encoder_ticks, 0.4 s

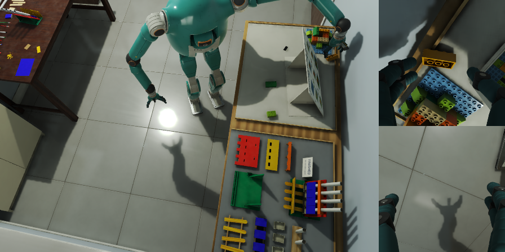R joints 8 44 -59 59 -150 17 131, 72 -418 339, 0 -1 -100, 1 100 -1, 126, tips 0 -75 146, 12 74 147, -12 74 147. L joints 77 101 -86 63 -70 65 -107, 404 720 855, 2 14 -99, 10 -99 -13, 74, tips 0 47 145, 12 -45 147, -12 -45 147. Torso joints 426. Base. Camera 1244 -280 2304, -42 3 -91, 28 95 -10
2141,2545,1377,2715,342,2245,3544,126,0,-75,146,12,74,147,-12,74,147,2925,3202,1069,2762,1253,2788,835,74,0,47,145,12,-45,147,-12,-45,147,426,0,0,2048

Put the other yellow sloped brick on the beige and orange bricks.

2142,2545,1377,2715,342,2246,3544,126,0,-75,146,12,74,147,-12,74,147,2921,3203,1065,2773,1231,2773,874,75,0,47,146,12,-45,147,-12,-45,147,426,0,0,2048
